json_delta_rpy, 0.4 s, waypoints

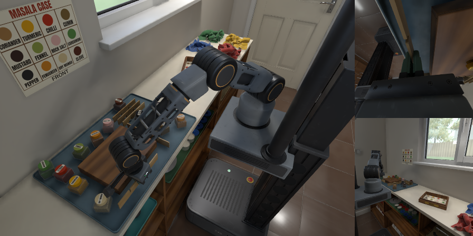R 330 464 58, 0 -18 -98, 100 0 0, 3. Base. Camera 46 734 703, 33 -64 -69, -88 -48 2

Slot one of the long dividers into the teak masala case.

{"arm": {"position": {"x": 12.3, "y": -52.3, "z": 47.4}, "rotation": {"roll": -0.1, "pitch": 0.1, "yaw": 1.4}, "grip": 0.00}}
